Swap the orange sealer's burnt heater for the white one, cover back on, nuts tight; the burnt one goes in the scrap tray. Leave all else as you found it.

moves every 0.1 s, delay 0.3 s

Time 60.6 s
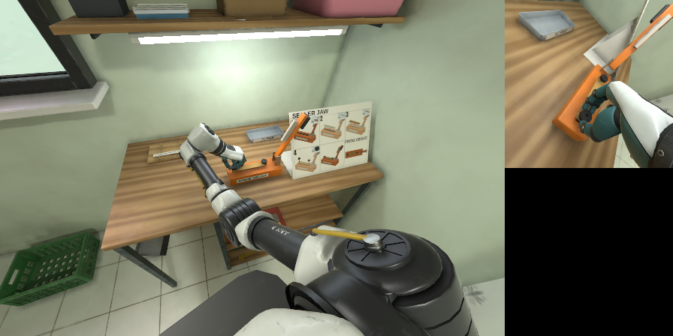C547 R483644384500600499587501549019t516529624i524564625m506563624r490540562l479540555e496611303 E466545

R500499499500437500500r500501497l500501498
R500498499500438500500t500517495i498490497m500493497l500501498
R500498499500440500500t500516495i499491497
R499499498500441500500t500515496m500495498r500501499l500501499
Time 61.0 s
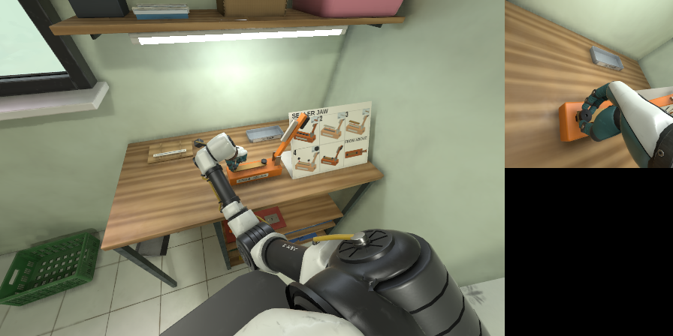C547 R483644384500600500520500598019t516530624i524563626m506563625r490540559l479540553e507624293 E466545

R499499498500442501500t500513496i499492498
R500498498499441501500t500512496i499493498m499496498r499501499
R500498498499441500500r499501499
R500499499499441500500t501512497r499502499
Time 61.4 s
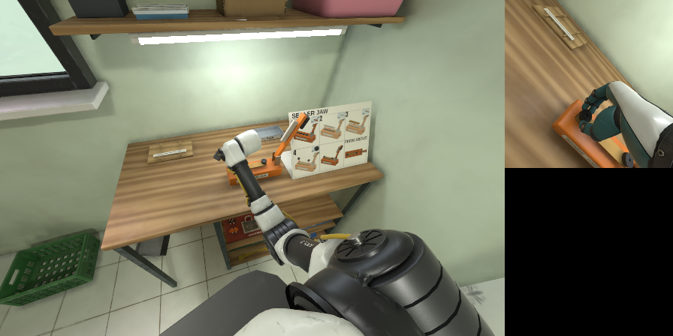C547 R483644384501600501441500581019t515529624i524563625m507563625r490541557l478541551e524627297 E466545

R500498499499440501500t501515496i498492498m500494498
R500498499499444501500t501520494i498490497m500492497
R500498498499452500500
R500498498499457500500i498489496m500492497
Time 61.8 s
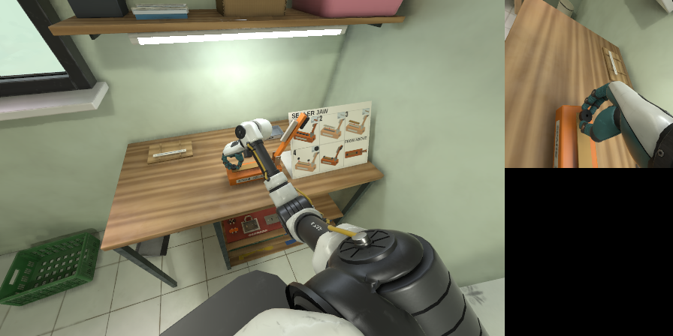C547 R483644384501600501401501510019t515529624i525563625m506563624r490543556l478542551e534619311 E466545

R500498498499462500500t501518495i498490497m500493498
R500498498499473499500t500517495
R500498497499487499500t500516495i498491497m500494498
R500498497t499514496i498492497m500495498
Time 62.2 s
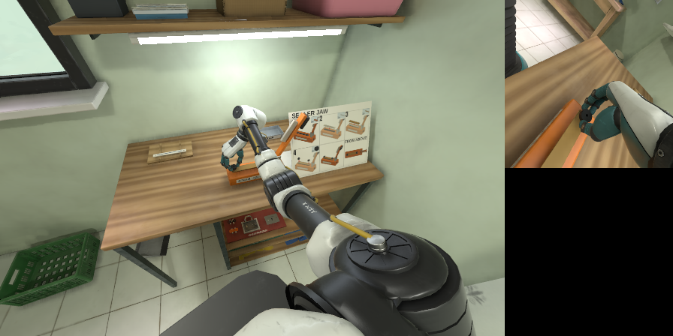C547 R483644385499600501415500447018t515530624i524563625m506563624r490543556l478542551e523604323 E466545

Rt499512497i498493498m501496499
R500498498500500499500t499511497
Rt500512497
Rt500508498i499495499m500497499
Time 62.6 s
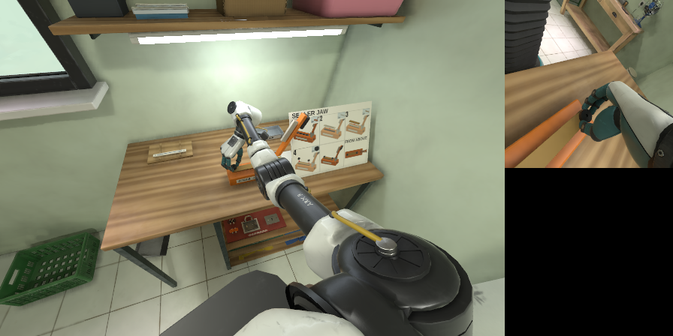C547 R483644384499600500426500433018t515529624i524563625m506563625r490543556l478542551e517596327 E466545

Rt500502500i500499500m500499500
R500498498500506500500t500499500i500501500m499501500
R500499498500519500500t500497500i500503500m500504500
R500499498500532500500t500495500i500507500m500506500r500499501l500500501
